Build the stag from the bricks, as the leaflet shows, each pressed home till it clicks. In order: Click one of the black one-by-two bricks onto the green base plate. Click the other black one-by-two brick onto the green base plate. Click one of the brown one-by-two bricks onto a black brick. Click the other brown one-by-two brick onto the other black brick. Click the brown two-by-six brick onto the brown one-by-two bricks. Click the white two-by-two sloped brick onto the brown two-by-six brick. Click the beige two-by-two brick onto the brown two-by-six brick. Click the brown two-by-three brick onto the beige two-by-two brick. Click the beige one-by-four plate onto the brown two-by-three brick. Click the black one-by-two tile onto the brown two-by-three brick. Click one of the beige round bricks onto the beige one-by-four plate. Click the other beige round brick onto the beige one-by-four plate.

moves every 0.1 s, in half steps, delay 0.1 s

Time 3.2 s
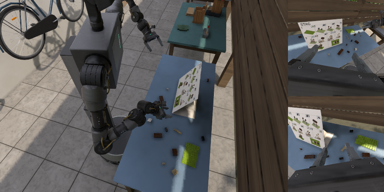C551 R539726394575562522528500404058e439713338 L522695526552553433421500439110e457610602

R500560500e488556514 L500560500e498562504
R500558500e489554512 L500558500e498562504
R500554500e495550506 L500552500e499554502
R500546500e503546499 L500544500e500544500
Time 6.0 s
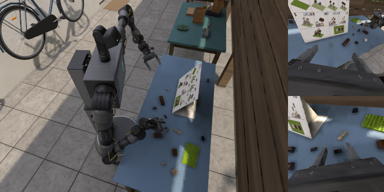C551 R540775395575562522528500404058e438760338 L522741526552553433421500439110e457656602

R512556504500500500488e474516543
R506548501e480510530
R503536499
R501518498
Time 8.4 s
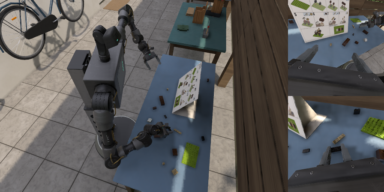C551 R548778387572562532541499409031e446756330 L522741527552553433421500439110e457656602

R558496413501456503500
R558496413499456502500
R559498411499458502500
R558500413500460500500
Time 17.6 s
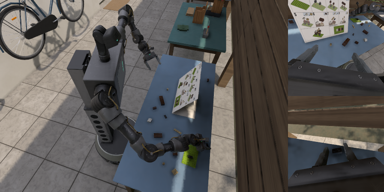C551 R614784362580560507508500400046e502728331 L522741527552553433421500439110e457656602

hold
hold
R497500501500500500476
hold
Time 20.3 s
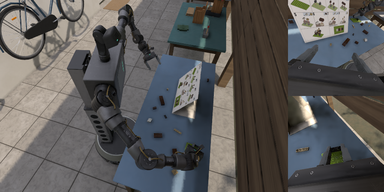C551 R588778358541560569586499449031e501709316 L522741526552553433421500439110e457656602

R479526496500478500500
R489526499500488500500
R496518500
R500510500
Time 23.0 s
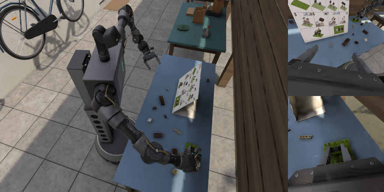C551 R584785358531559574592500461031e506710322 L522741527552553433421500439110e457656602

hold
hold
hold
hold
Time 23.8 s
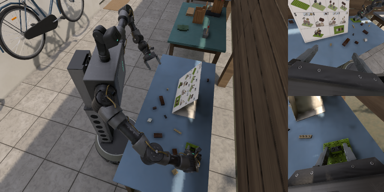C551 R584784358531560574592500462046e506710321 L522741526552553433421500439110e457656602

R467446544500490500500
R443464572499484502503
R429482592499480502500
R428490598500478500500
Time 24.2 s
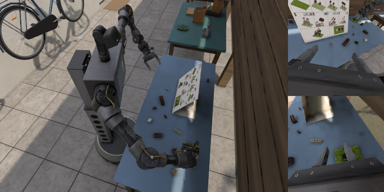C551 R577776367525561575595500468049e501707314 L522741526552553433421500439110e457656602

R426498601500478500500e480522494
R427496600500478500500
R425498599500478500500
R426496597500478500504
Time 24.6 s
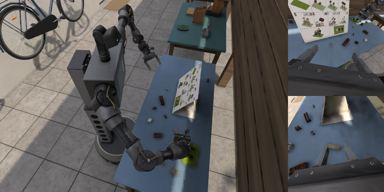C551 R561776388513561578599499483049e496711313 L522741526552553433421500439110e457656602

R425498599500478500500
R428498598500478500500
R428498598501478503500
R428496598499478502500
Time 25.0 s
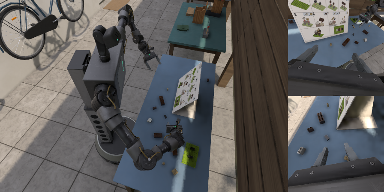C551 R547775407502562579600500498053e498714316 L522741526552553433421500439110e457656602

R426496597500478500500
R427498595500478500504
R426498597500478500500
R429498596500478500505
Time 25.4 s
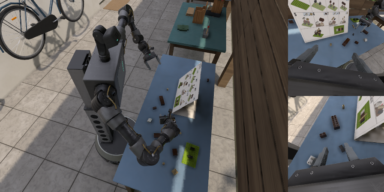C551 R533775426491562578599500512057e502719324 L522741526552553433421500439110e457656602

R429500592500480500500
R434504585500480500500
R452516568500486500500
R469526547500492500500
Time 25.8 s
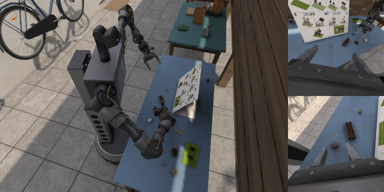C551 R522775441482562576597500524058e506722332 L522741527552553433421500439110e457656602

R486524522
R495510509500498500500
R501502498
hold
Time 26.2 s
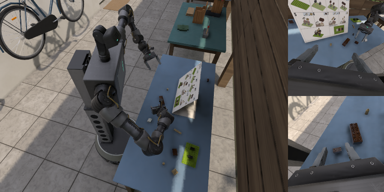C551 R519779445480562576596500526058e508726337 L522741526552553433421500439110e457656602

hold
hold
R497518510500500500496
R495538518500500500488
R494546517
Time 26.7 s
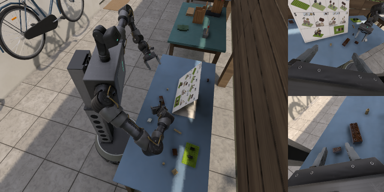C551 R519781446480562576596500526058e508727339 L522741526552553433421500439110e457656602

R498538508
R500522500
hold
R498502499
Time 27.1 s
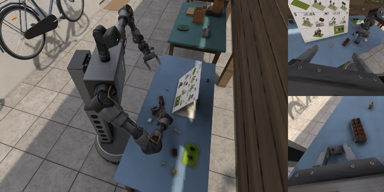C551 R519787448479562576596500526046e507730341 L522741527552553433421500439110e457656602

R500500500500500500476
hold
hold
hold
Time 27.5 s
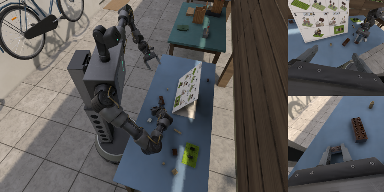C551 R519787448479562576596500526031e507730341 L522741526552553433421500439110e457656602

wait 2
R503474495
R509450482500504500500
R529446452500508500500
R544462422500514500500
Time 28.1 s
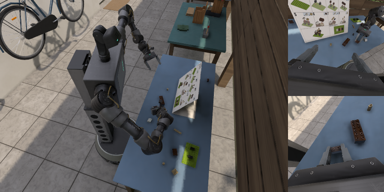C551 R520781446481562576597500525031e507726336 L522741527552553433421500439110e457656602

R555478400500518500500
R558488395500518500500
R560494396500518500500
R562494397500518500500
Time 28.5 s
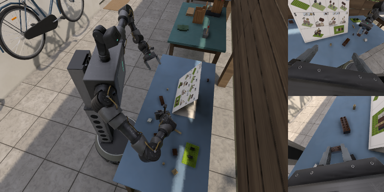C551 R530777427489562577599500514031e501720323 L522741526552553433421500439110e457656602

R560494396500520500500
R560494396500520500500
R561494394500520500500
R561494394500520500500
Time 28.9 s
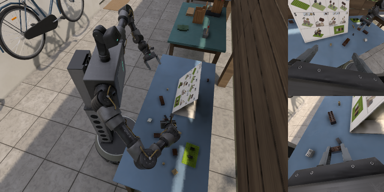C551 R542776407499562578600500501031e495714313 L522741526552553433421500439110e457656602

R558494395500520500500
R561494394500520500500
R561494394500518500500
R561496394500518500500
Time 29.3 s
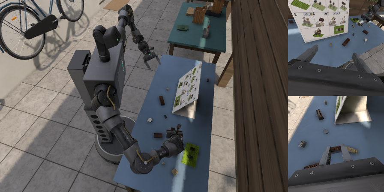C551 R553775387509562578599500488031e492709308 L522741526552553433421500439110e457656602

R558496395500518500500
R558496395500520500500
R561494394498520499500
R560494396498520499500
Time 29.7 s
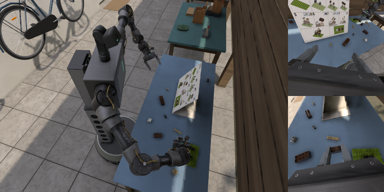C551 R565774366519562576597500476031e493706307 L522741526552553433421500439110e457656602

R559494398498520499500
R554500404500518500500
R543514425500514500500
R527528451498508499500
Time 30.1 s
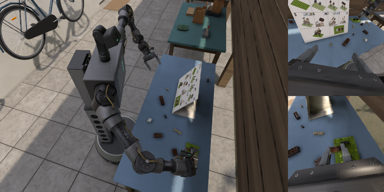C551 R575773347528562573593500464031e498703311 L522741526552553433421500439110e457656602

R514530478
R505522494
R500512500500502500500
R499508502
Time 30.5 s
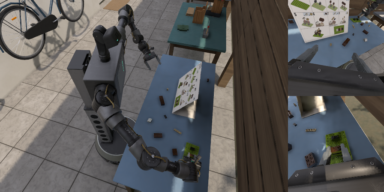C551 R578778343530562572592499462031e502704314 L522741526552553433421500439110e457656602

R498504499
hold
R500500500
hold
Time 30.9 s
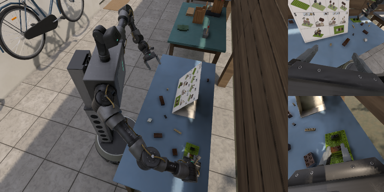C551 R578779343531562572592500461031e501705314 L522741526552553433421500439110e457656602

hold
R502502501
R502506501
R502508501
R500510500
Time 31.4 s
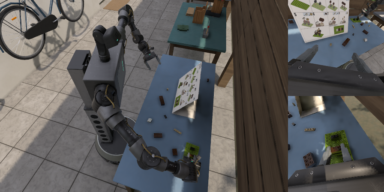C551 R578780343531562572592500461031e502705314 L522741526552553433421500439110e457656602

hold
hold
hold
R498500499
R498496499499500502500
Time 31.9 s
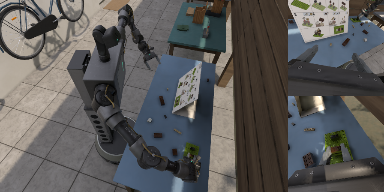C551 R578780343531562572592499461031e502705315 L522741527552553433421500439110e457656602

R498494499
R498496499
hold
R498504499
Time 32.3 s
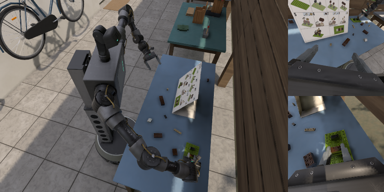C551 R578779343530562572592500461031e501705314 L522741526552553433421500439110e457656602

R500506500
R500508500
R500506500
hold
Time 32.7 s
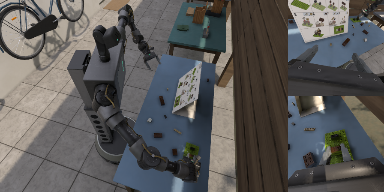C551 R578780343530562572592500461031e502705315 L522741526552553433421500439110e457656602

hold
hold
R498506499
R498510499
R498512499
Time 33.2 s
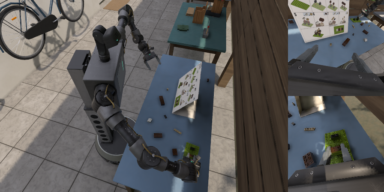C551 R578780343531562572592500461031e502705315 L522741527552553433421500439110e457656602

R498514499
hold
hold
hold
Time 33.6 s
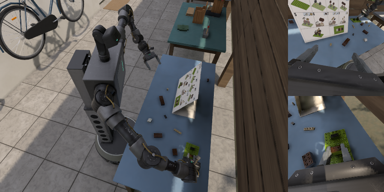C551 R578781343531562572592500461031e502706315 L522741527552553433421500439110e457656602

R498506499
R498502499497500501515
hold
hold
hold
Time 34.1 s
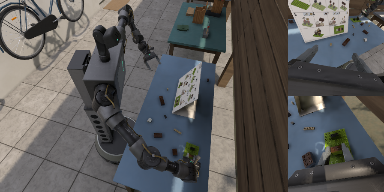C551 R578781343530563572592500461046e502706315 L522741526552553433421500439110e457656602

R500498500
hold
hold
hold
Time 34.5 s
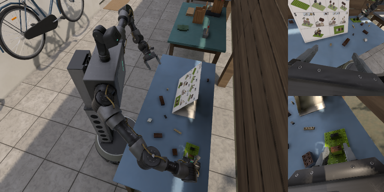C551 R578781343530563572592500461046e502706315 L522741526552553433421500439110e457656602

R500470500 L494486524500500500492
R500436500 L487474552502500501480
R500400500502498501500 L481460578
R497388501502498501500 L475454588502500501473
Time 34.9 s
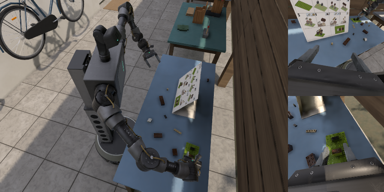C551 R578771343530563572592500461046e499700310 L520737535552554433421500439090e457645599

R500376500 L475448597
R497376501 L476448600502500501488
R493376505500498500500 L476448600
R482380513503496499500 L476450600501500503489
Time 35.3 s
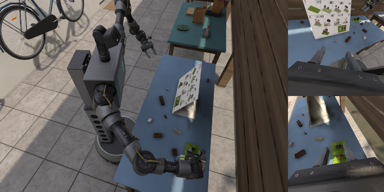C551 R577748343530563572592500462046e494689303 L516727553551555434421500439066e451630593

R462388526503494499500 L477452598
R445398537503494499500 L479458590502500501496e475478487
R432408546503494499500 L485482564
R424416551504494500503 L494506538
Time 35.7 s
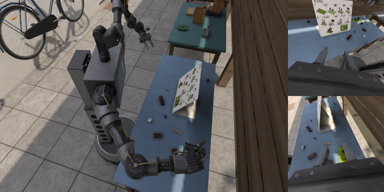C551 R568727349528562574594499465046e485683297 L511719570551556435421500439050e446625591

R418420555504494500500 L502516514
R417422557505492498500
R418424555505492498500
R418424555507492499500
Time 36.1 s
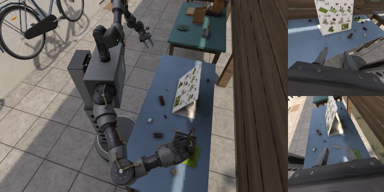C551 R555714358526560576595499468049e476680292 L512722572551556434421500439050e446628592

R417424557506492501500
R417422557504492500500
R420426556504492500500
R425434554504494500500
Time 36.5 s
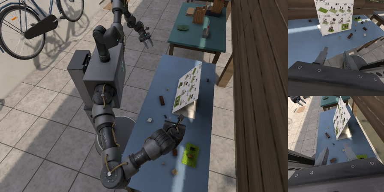C551 R537698370523558578596500472049e466676289 L512722572551556434421500439050e446628592

R442462547504494500500
R464492535
R485508521
hold
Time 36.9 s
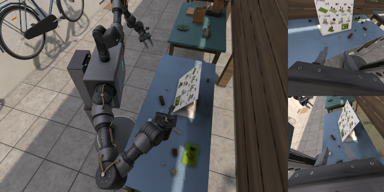C551 R529694377521557580597500475049e463675288 L511722572551556434421500439050e446628592

hold
hold
hold
hold
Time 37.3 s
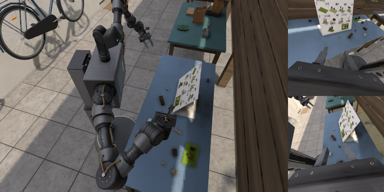C551 R529694377521556580597500475049e464675288 L512722572551556434421500439050e446628592

R500500500
L502500501
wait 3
B500500502
B500500509
B500500519
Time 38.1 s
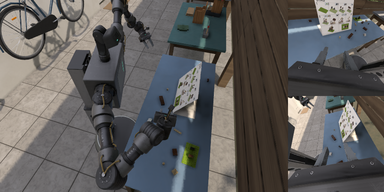C551 R529694377521556580597500475049e464675288 L512722572551556435421500439050e446628592

L498500504 B500500530
R500500504 B500500540
B500500549
R501500503500498500500 L497500501 B500500557
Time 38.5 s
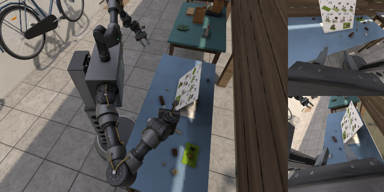C551 R534694386514556581598500483049e476675291 L501721579556556439426500433050e435628593

B500500564
B500500570
B500500576
R499498502 B500500580
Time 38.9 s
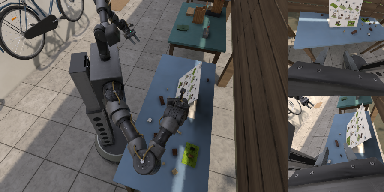C551 R543694407499556583600500501049e503675303 L476721591566556450439500421050e408628593

L497500501 B500500582
B500500585
B500500584
B500500583
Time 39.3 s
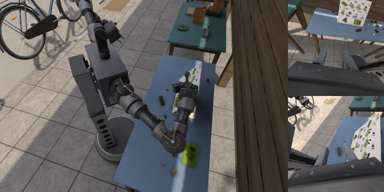C551 R549694440477556579596500528049e542675333 L435722599577556469463500407050e365628581

B500500582
B500500577
B500500572
B500500566
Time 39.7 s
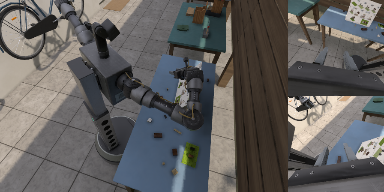C551 R547694468459556572587500549049e564675362 L399722597582556488485500401050e336628564

L503500499 B500500558
B500500551
R501500498 B500500542
B500500533
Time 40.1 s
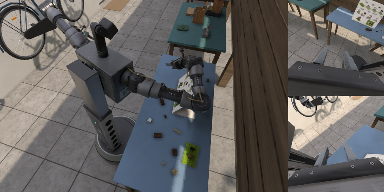C551 R542694486449556565579500562049e573675380 L377722592583556500500500400050e322628552

L502500501 B500500523
R501500498 B500500512
R502500496 L504500502 B503500503
B511500500
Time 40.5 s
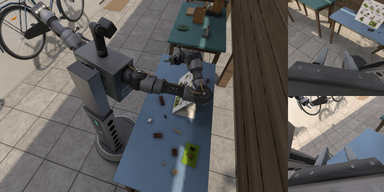C551 R539694494444556561574500567049e578675391 L367722588583556506507500400050e315628545

B523500500
B535500500
L505502507 B545500500
B554500500
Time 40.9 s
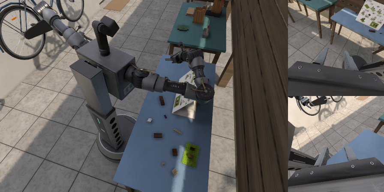C551 R543693500444556561574500567049e582675397 L372721594583556506507501400050e320628551

B561500500
B565500500
B569500501
B568500501
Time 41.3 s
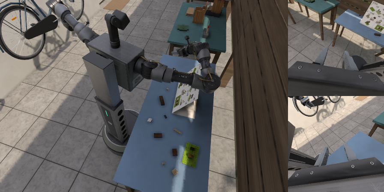C551 R560694523444556561574500567049e601675423 L388721617583556506507500400050e338628577

B566500501
B560500501
L497498496500500500500 B553500501
B544500500
